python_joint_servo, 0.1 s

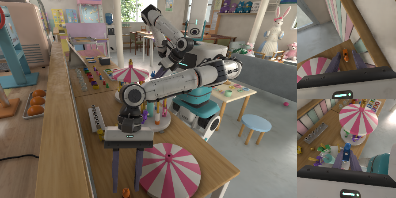R joints 139 -9 -105 100 -49 101 -11, 297 -40 226, 15 -57 -81, -97 -25 -1, 24. L joints 103 18 -122 36 -82 72 81, 716 354 123, 29 31 -91, 88 -45 13, 49. Torso joints 298. Base. Camera 826 596 549, -53 -70 -48, -81 59 2
right.servo_j([2.429, -0.166, -1.834, 1.754, -0.861, 1.754, -0.199])
right.gripper.move(0.024)
left.servo_j([1.792, 0.316, -2.137, 0.620, -1.436, 1.259, 1.421])
left.gripper.move(0.049)
torso.move(0.298)
base.move(0.000, 0.000, 0.000)

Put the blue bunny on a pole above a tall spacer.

right.servo_j([2.424, -0.183, -1.802, 1.791, -0.899, 1.726, -0.232])
right.gripper.move(0.000)
left.servo_j([1.760, 0.300, -2.134, 0.571, -1.437, 1.238, 1.397])
